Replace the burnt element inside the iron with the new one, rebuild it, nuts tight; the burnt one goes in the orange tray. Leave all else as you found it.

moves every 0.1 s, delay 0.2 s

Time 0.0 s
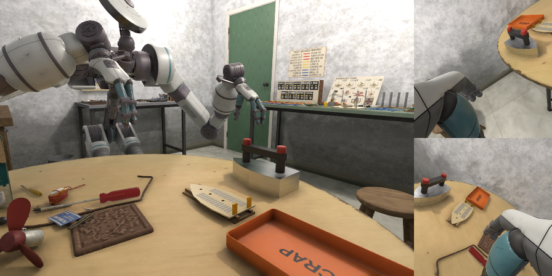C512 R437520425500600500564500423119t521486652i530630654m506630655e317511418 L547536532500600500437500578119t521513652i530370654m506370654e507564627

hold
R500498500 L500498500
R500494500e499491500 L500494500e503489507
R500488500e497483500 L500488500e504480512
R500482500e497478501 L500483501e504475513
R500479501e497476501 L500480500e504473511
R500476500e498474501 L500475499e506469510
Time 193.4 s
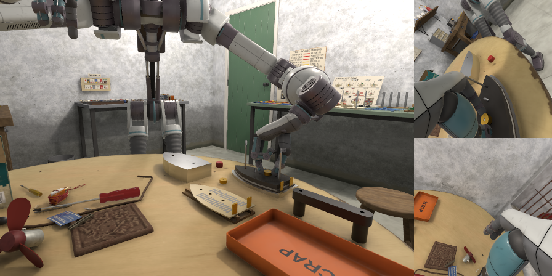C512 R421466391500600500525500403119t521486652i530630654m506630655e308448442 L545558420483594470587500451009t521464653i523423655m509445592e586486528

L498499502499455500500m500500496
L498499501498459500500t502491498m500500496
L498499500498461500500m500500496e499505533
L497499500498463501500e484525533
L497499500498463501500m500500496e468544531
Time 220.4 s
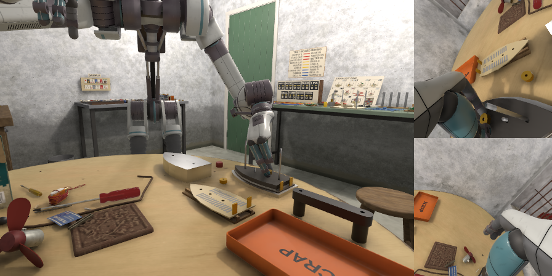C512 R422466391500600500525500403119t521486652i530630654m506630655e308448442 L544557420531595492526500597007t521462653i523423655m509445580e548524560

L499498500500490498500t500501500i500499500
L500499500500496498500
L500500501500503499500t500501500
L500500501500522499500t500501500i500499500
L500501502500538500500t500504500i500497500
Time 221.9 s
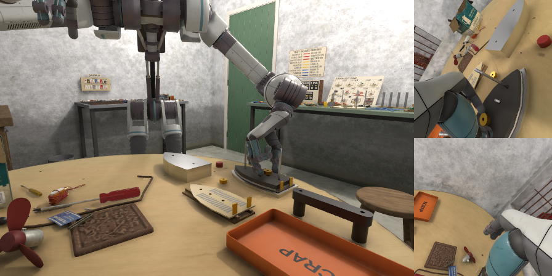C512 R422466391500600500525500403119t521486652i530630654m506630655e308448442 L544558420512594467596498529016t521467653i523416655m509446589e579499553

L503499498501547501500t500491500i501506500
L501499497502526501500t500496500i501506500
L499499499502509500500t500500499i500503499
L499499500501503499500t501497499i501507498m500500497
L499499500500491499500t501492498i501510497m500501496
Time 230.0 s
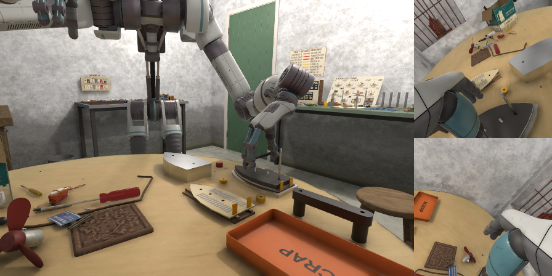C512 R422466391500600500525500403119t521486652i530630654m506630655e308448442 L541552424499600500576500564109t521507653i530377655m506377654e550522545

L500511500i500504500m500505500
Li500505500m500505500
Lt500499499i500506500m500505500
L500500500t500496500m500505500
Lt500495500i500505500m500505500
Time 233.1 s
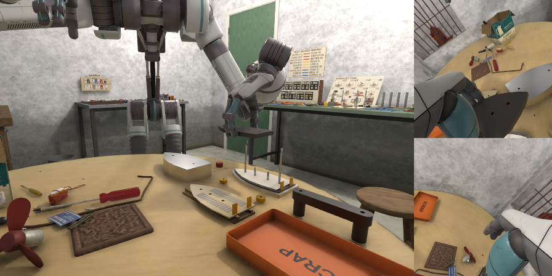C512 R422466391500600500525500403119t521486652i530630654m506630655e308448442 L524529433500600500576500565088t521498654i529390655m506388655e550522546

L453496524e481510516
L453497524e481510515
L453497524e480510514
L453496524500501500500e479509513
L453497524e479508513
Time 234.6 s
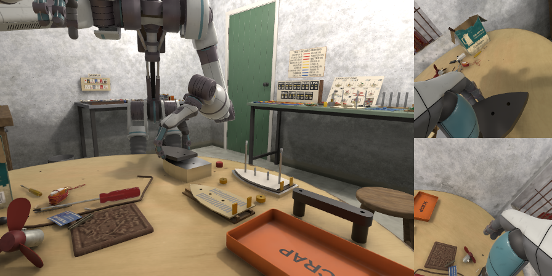C512 R422466391500600500525500403119t521486652i530630654m506630655e308448442 L470555461500600500577500564090t522499654i530390655m506388655e522532578

Lt500500501i500499500m500499500
Lt500502500i500497500m500497500
L501501500t500507500i500490500m500490500
Lm500489500
Lm500494500
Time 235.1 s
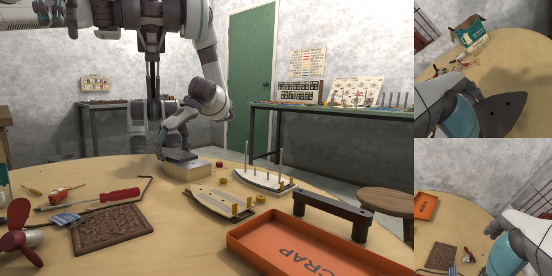C512 R422466391500600500525500403119t521486652i530630654m506630655e308448442 L470556461500600500577500564095t521501654i530387655m506385655e522532579

L500498500t500500499i500501500m500502500
L500489500t500497500
L500477499m500504500
L500464499i500501500m500501500
L501454498t500489502i500507501m500503500e502503477
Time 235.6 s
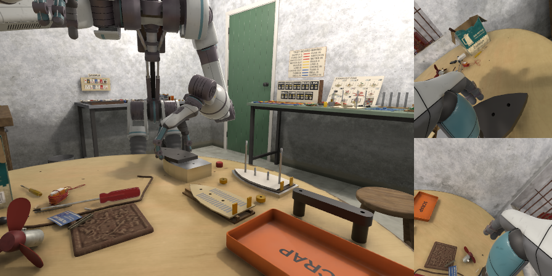C512 R422466391500600500525500403119t521486652i530630654m506630655e308448442 L470553461500600500577500564105t521505654i530381655m506380655e523532579

L509453494t500498500i500500499m500501500e505503471
L519459490t500494501i500503501m500503500e512500468
L534476483t500485501i500509501m500506500e520497473
L545492477t500503499i500498500m500499500e524493480
L549502475e525492485
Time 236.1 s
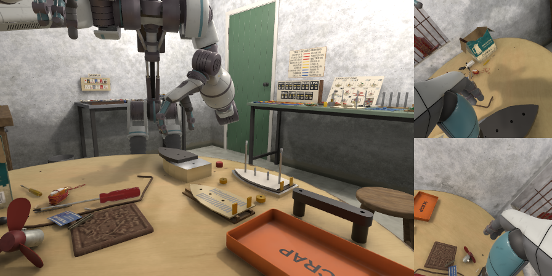C512 R421466391500600500525500403119t521486652i530630654m506630655e308448442 L476531458500600499577500564095t522499655i530384655m506383655e526533567

L550502474e523491486
L549502474500499500500e522491486
L548501474e522491485
L549503475e521491485
L549502475e520490484
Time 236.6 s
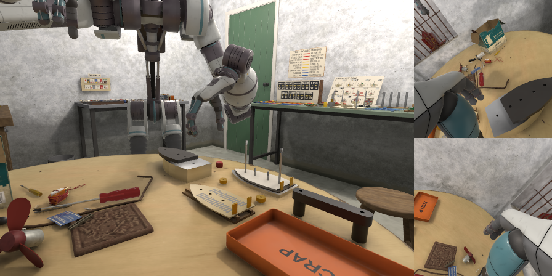C512 R422466391500600500525500403119t521486652i530630654m506630655e308448442 L502531444499600500577501564101t521502653i530382655m506382655e539528557

L549502475e519489483
L549502475e518490482
L547502476499500500500
L543501478
L533501483
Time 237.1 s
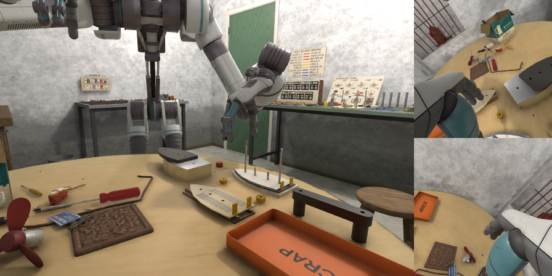C512 R422466391500600500525500403119t521486652i530630654m506630655e308448442 L528532430499600500577501564101t521503653i530382655m506381655e550523548

L523501489
L511500495
L503499498
hold
hold
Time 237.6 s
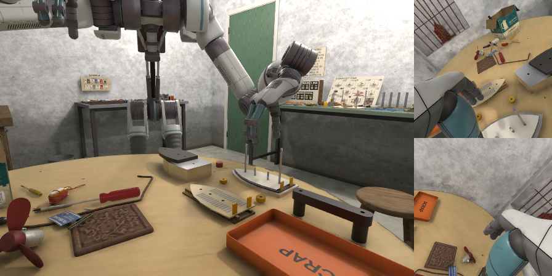C512 R422466391500600500525500403119t521486652i530630654m506630655e308448442 L542533423499600499577501564101t521503653i530382655m506381655e556519541

hold
L500511500
L500523501
L500537501e488509509
L501545500500499500500
L500550500
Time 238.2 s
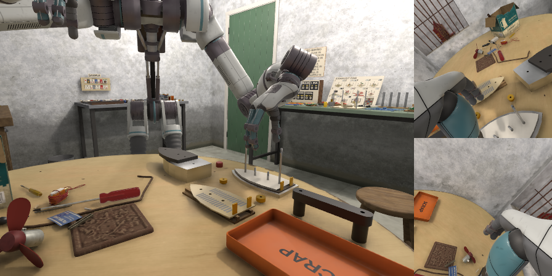C512 R422466391500600500525500403119t521486652i530630654m506630655e308448442 L542537423499600499577501564101t521503653i530382655m506381655e555519543

L500548500t500499500i500501500m500501500
L500538501t500496500i500504500m500505500
L500525501
L500511500t500496500i500504500m500505500
Lt500496500i500504500m500505500
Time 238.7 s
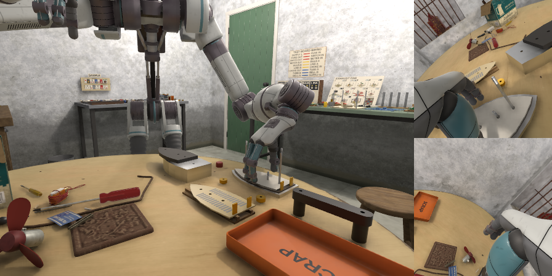C512 R422466391500600500525500403119t521486652i530630654m506630655e308448442 L542562423498600500576501565098t521501653i530383655m506383655e549523547

Lt500495500i500504500m500505500
Li500504500
Lt500499500i500499500m500505500
Lt500495501i500502500m500501500
Lt500489501i500505500m500502500
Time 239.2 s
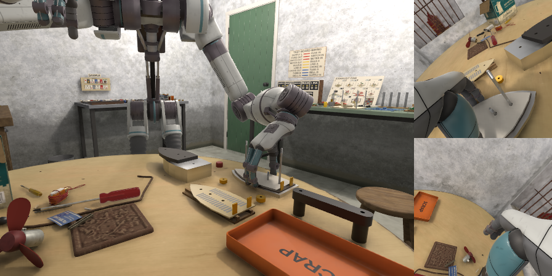C512 R422466391500600500525500403119t521486652i530630654m506630655e308448442 L542564423499600499576502565092t522500653i530388655m506387654e548524547

Lt500485501i500508500m500504500
hold
Lm500506501
Lt501486501i500508501
L500501500
L500501501e497502499
L500500501
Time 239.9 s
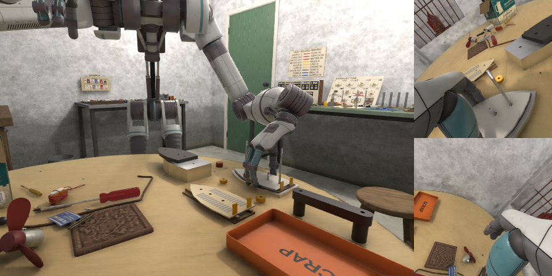C512 R421466391500600500525500403119t521486652i530630654m506630655e308448442 L542564423499600499576502565090t521498653i530389655m506387655e548524547

L500500500
L500498500
L500490500
L500480499
L500472499
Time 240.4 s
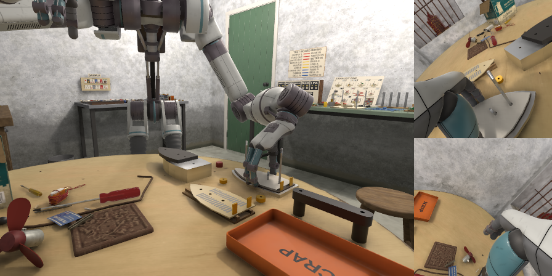C512 R422466391500600500525500403119t521486652i530630654m506630655e308448442 L542563423499600499576501565090t522498653i530388655m506387655e547524547

L500468500
L500465500
L500463500e507495492
L500462500
L499462500
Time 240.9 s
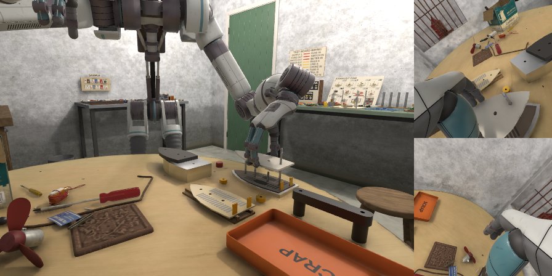C512 R422466391500600500525500403119t521486652i530630654m506630655e308448442 L542547423499600499576501565090t522498653i530388655m506387655e552522545

L491467504
L480475510
L467486518e490507510
L457495524e483511517
L452500526e482512520
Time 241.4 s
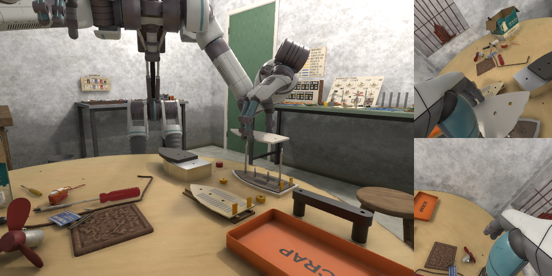C512 R422466391500600500525500403119t521486652i530630654m506630655e308448442 L536530426499600499576501565090t522498653i530388655m506387655e555519543

L452500526e482511519
L452500526501501500500e481511518
L452499525
L451500525
L452501526
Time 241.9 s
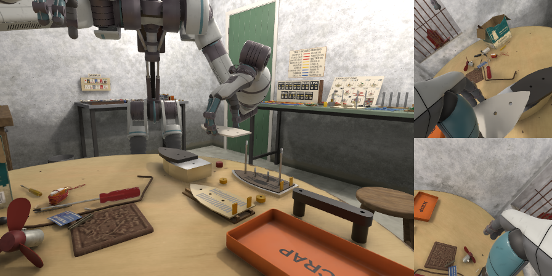C512 R422466391500600500525500403119t521486652i530630654m506630655e308448442 L510529441500600499576500565090t522498653i530388655m506387655e545526553

L452500526e477510516
L452500526e475510515
L452501526e475508515
L453502526e475507516
L458514523501501500500e476505522
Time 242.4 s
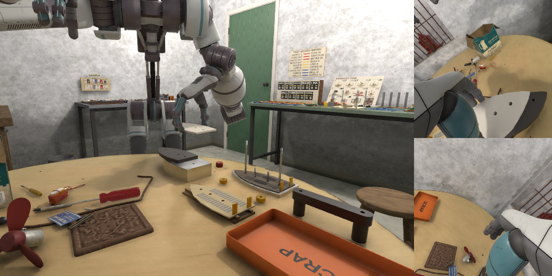C512 R422466391500600500525500403119t521486652i530630654m506630655e308448442 L484529455500600500576500565090t522498653i530388655m506387655e534531562

L466529519e479502529
L479541512t499487500m501505499e486499532
L491547506t499489500i500507500m501504499e493497529
L499540501t500495500i500503500m500502500e498497521
L501528500t501500500i500499500m499500500e499497514
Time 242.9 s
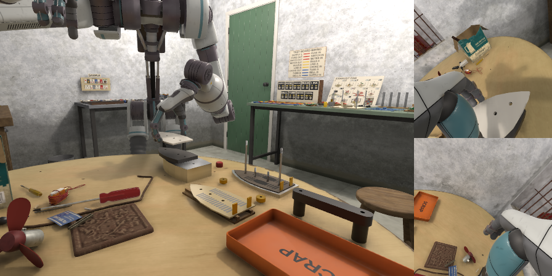C512 R421466391500600500525500403119t521486652i530630654m506630655e308448442 L466543465500600501577499564090t522498653i530388655m506387655e522533575

L501515500t501500500m499499500
L500505500499500500500t500501500i500499500m500499500
Li500499500m500499500
Lt500502500i500497500m500497500
Lt500506500i500494500m500494500
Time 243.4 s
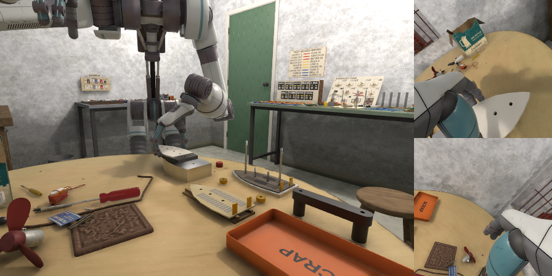C512 R422466391500600500525500403119t521486652i530630654m506630655e308448442 L466554465500600500577500564093t522500653i530387655m506386655e522531582

Li500494500m500494500
Lt500503501
L500499500t500499501m500499500
L500492500t500502500i500496500m500497500
L500482499t500505499i500493500m500493500
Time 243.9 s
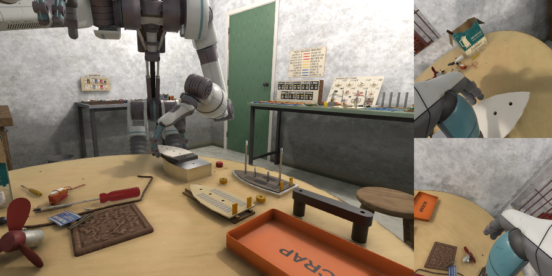C512 R422466391500600500525500403119t521486652i530630654m506630655e308448442 L466554465500600500577500564106t522506653i530380655m505380655e522531582

L500478499t500509498i500492499m500490500
L500478499i500495499
L500486500
Lt500501500
hold
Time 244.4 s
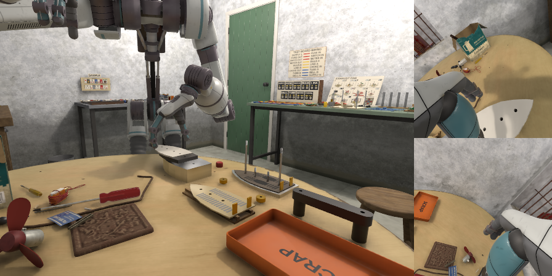C512 R422466391500600500525500403119t521486652i530630654m506630655e308448442 L466544465500600500577500564119t522514652i530371654m505370655e523532578

hold
hold
Li499500500m500505500
Li496500499m500526495
Li493500499m501559476
Li493499499m503566450
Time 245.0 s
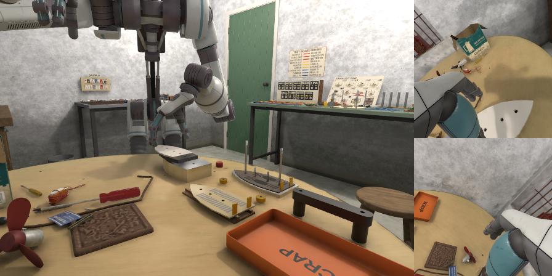C512 R422466391500600500525500403119t521486652i530630654m506630655e308448442 L466544465500600500577500564119t522514652i530371654m505370655e523532577

Lm503546446
hold
hold
Lm500501495
L500499500t500499500i500501500
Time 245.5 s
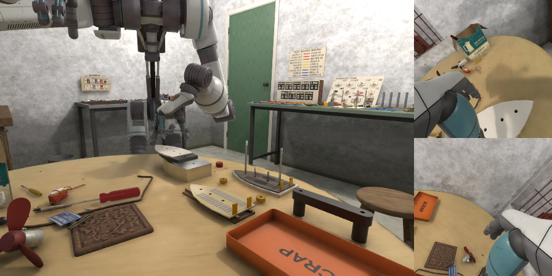C512 R422466391500600500525500403119t521486652i530630654m506630655e308448442 L466544465500600500577500564086t522514652i522371653m508445598e523532577

L501492500t500496501i500504501
L502483499500499500500t499493502i499507502e498503491
L510476493500496500500t500490501i499509501e498504485
L520473486500492500500t500489501i500511501e501503480
L532479480500489500500t500490500i500511500e504501482
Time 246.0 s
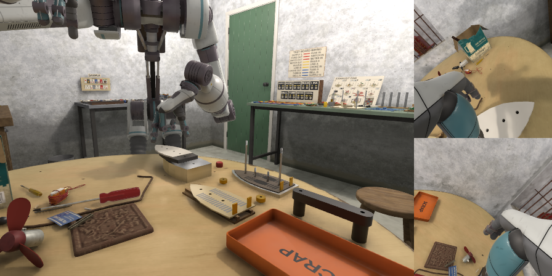C512 R422466391500600500525500403119t521486652i530630654m506630655e308448442 L467540465500600500576500565080t522510653i522374654m508446593e523532576

L540491476501486500500t500491500i500510500
L543498473501484500500t500491500i500510500
L543498473500484499500t500490500i500511500
L543499473499484499500t500491500i500511500
L544499473499483499500t500491500i500511500e500501487
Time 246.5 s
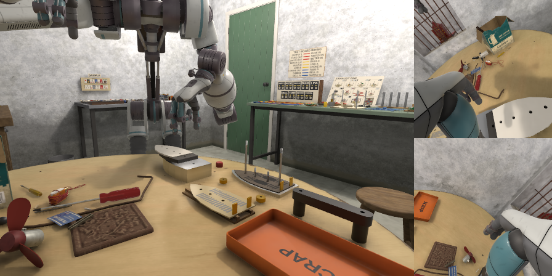C512 R422466391500600500525500403119t521486652i530630654m506630655e308448442 L484532454499600501560500580056t522495654i522391655m508446593e524533567

L544499473500483499500t500492500i500511500e499502484
L543499473500483499500t500492500i501511500e500501482
L543499472501482499500t500491499i501511500e499501478
L543500471502479499500t500490499i501511500
L541500470504475499500t500490500i501505500
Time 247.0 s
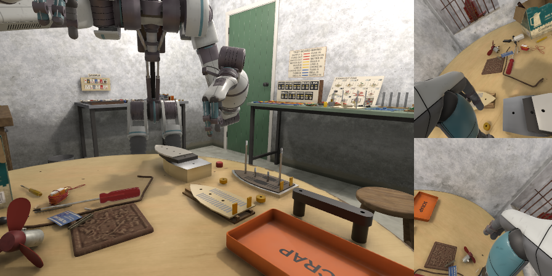C512 R422466391500600500525500403119t521486652i530630654m506630655e308448442 L507531439499600501533499594034t521481654i522409655m508446593e525534559

L539501469506472499500t500490500i501506500
L538502469508469500500t500490500i500504500
L536502470508468500500t500500499i500504499e498495456
L534502470508468499500t500501500i500501500e512490459
L535502471509469499500t500499500i500501500e511487457
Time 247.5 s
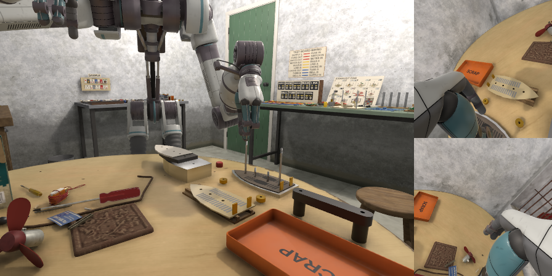C512 R422466391500600500525500403119t521486652i530630654m506630655e308448442 L529531423495599510486489598014t522467653i524420655m508446593e522534540

L535502472508470500500e502488455
L531502474507471500500t500495500e504486459
L524502480506477499500i500503499m500500499e515485471
L518500485504484498500t499500500i500499500m500500499e515487481
L510501493502491499500t499500500i500501500m501500500
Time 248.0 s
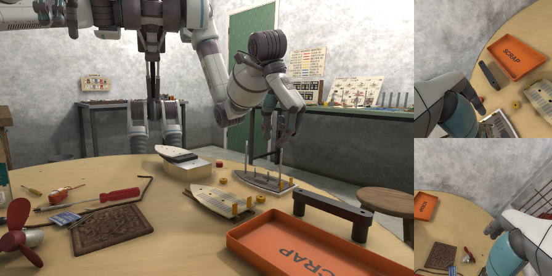C512 R422466391499600500525500403119t521486652i530630654m506630655e308448442 L547532408484597520436474572010t522464653i523422655m508446593e525528517

Lt500496499i500504499m500500499
Lt501491498i501509498m500501496
Lt500499500i500498500m499500501
Li499495501m500500502
hold
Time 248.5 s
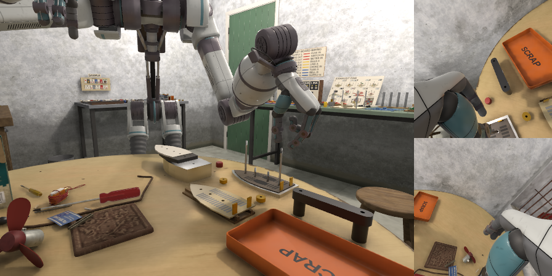C512 R422466391500600500525500403119t521486652i530630654m506630655e308448442 L551532404481596521425472560003t522460652i524427654m509446591e529524511

L501501500
L500508500
L500518500t500501500
L500531500
L500541500
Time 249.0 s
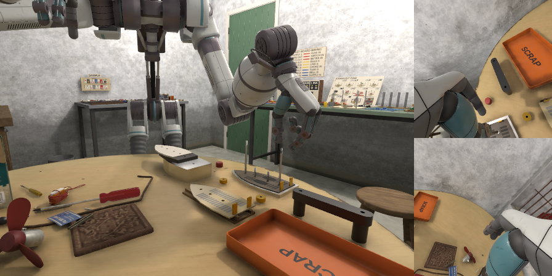C512 R422466391500600500525500403119t521486652i530630654m506630655e308448442 L552533404482596521425473560007t521462653i523422655m509446593e529524512

L500547501
L500545501
L499537501t500496500i500503500
L499526501i500504500
L500513501
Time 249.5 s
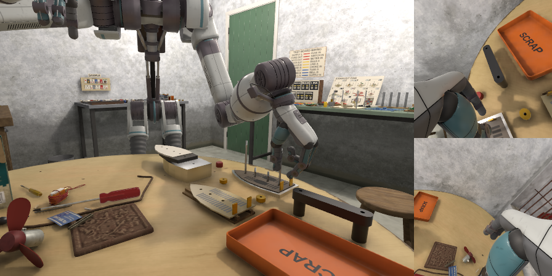C512 R422466391500600500525500403119t521486652i530630654m506630655e308448442 L552554404481596521425472560008t521462653i523422655m509446593e525528518

L500505500t500499500i500501500
L500500500500499499500t500497499i500503499m500500499
L500500500t500501500i500500501m499500500
L500500500500500500500t500498500i500503500m499500500
Lt500498501i500503501m500500501
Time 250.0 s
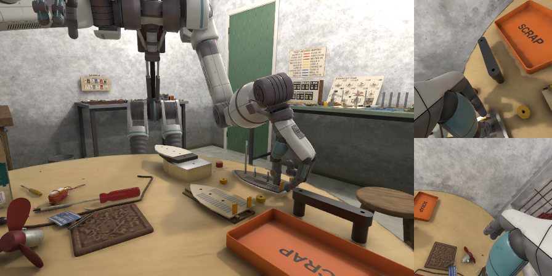C512 R422466391500600500525500403119t521486652i530630654m506630655e308448442 L552562405482596521425473560002t521458653i524426655m509446593e523529520

Li501506500m501500500
Lt500496500i501505500
Lt500495500i501506500
Lt500495500i500501499
Lt499500500i500503499
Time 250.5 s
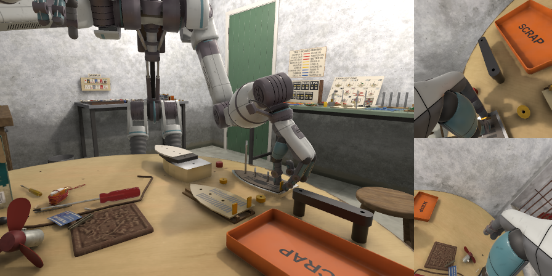C512 R422466391500600500525500403119t521486652i530630654m506630655e308448442 L552562405482596521425473560000t521455653i524430656m509446593e523529520

Lt500495498i501508497m500500499
Lt501490496i502515495m500500496
Lt502484494i503519493
Lm500500496
Li503516494m500500496
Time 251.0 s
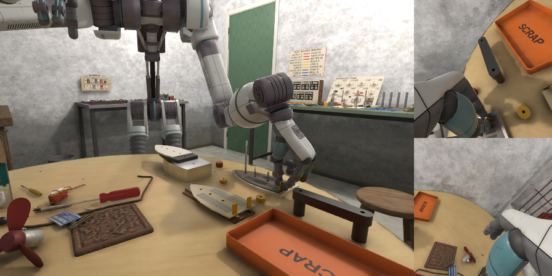C512 R422466391500600500525500403119t521486652i530630654m506630655e308448442 L552562404482596521425473560000t521452653i525432655m509446592e523529520

L500499500m500500496
L500491500m500500496
L500481500
L500476499m500500496
L499478500
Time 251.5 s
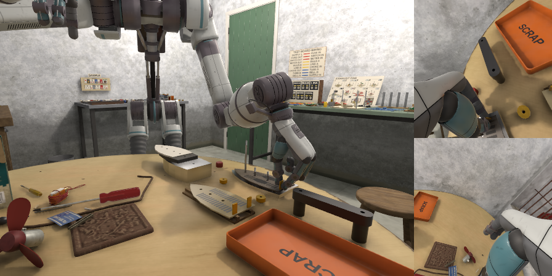C512 R422466391500600500525500403119t521486652i530630654m506630655e308448442 L552560405482596521425473560000t521452653i525434655m509446585e524529520

L500485500m500500496
L500494500
Lm500499498
hold
L500499500
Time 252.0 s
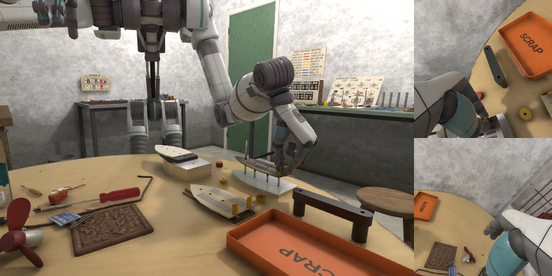C512 R422466391500600500525500403119t521486652i530630654m506630655e308448442 L552551405482596521425473560000t521452653i525434655m509446580e525528518

L500492500
L500482500e506497496
L500471500
L500463500
L500459499
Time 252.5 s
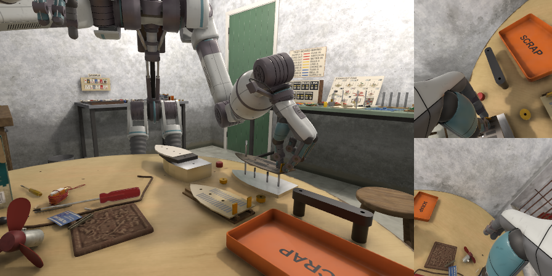C512 R422466391500600500525500403119t521486652i530630654m506630655e308448442 L552547405482596521425473560000t521452653i525434655m509445579e526527517

L500459498
L500464489500500500500
L501469477t503485495
L500480463499500499500
L500491453498500498500
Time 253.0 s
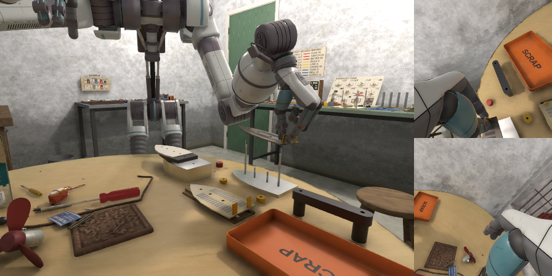C512 R422466391500600500525500403119t521486652i530630654m506630655e308448442 L552527403482596520425474560000t521452653i525434655m509445579e529523508

L500497448497501497500e505479468
L500497448497501497500e514475471
L501497449497500498500e509475470
L501497449496500498500e505474469
L500497448496500497500e507471470
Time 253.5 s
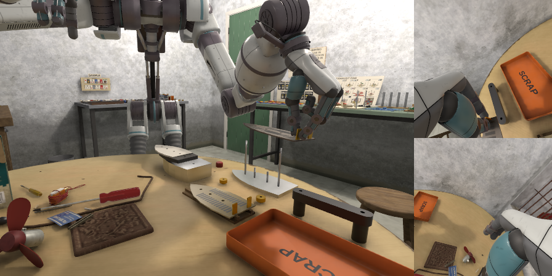C512 R421466391500600500525500403119t521486652i530630654m506630655e308448442 L552521378486597518424478562000t521452653i525434655m509445579e532511489

L501497447496500497500e503469469
L500498447496501498500e504466469
L500498448496501498500e501464468
L502497449496500497500t504485495e492464467
L500498448496500498500e483461465
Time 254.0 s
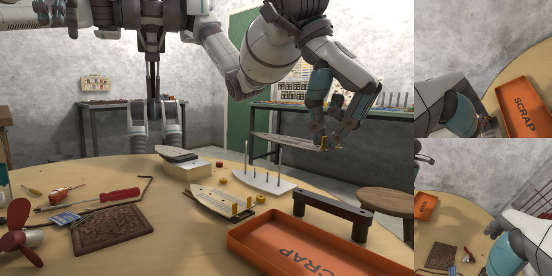C512 R422466391500600500525500403119t521486652i530630654m506630655e308448442 L551519350490599513424484563000t521452653i525434655m509445579e534494471

L499498450496501498500e481458466
L500497454496501497500e480454467
L500498463496500497500e481457472
L499498473e483463479
L500500485e490477489
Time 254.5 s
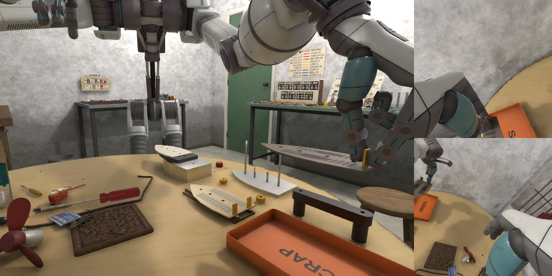C512 R422466391499600500525500403119t521486652i530630654m506630655e308448442 L552518323494599509424489564000t522452653i525434655m509445579e525469451

Le497493497
hold
hold
L500500499499500499500
R500505500 L499506500e499507501
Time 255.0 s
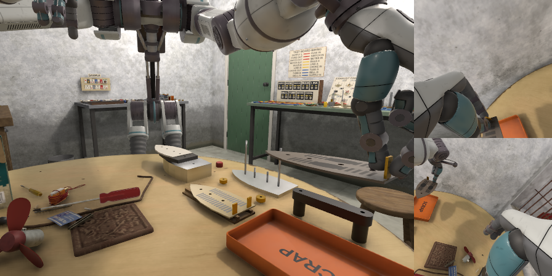C512 R422466391500600500525500403119t521486652i530630654m506630655e308448442 L552517315495600506424492564000t522452653i525434655m509445579e521458444

R500513500501500500500e500511499 L499517502501500500500e500519501
R500521500e500521496 L499526502e502535500
R500526499501500500500e500527495 L500530501e503545500
R500527499e500527496 L501527499e501541500
R500522500e500523496 L501520499500500500500e501534499
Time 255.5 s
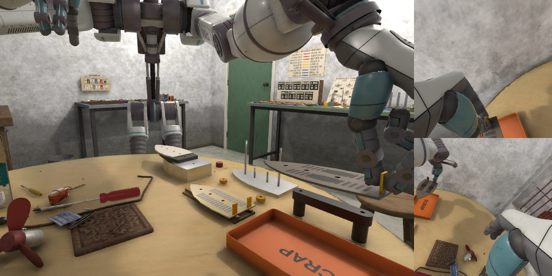C512 R422472391500600501525501403119t521486652i530630654m506630655e308453441 L552524316496600507424492564000t522452653i525434655m509445579e521467445

R499519501e500523496 L499518500e501532499
R499518501e501523496 L500517500e501532499
R500519500e501524496 L500518500e500532499
R501520500e501523496 L500518499e499530499
R500519500e501522496 L500517499e499528499
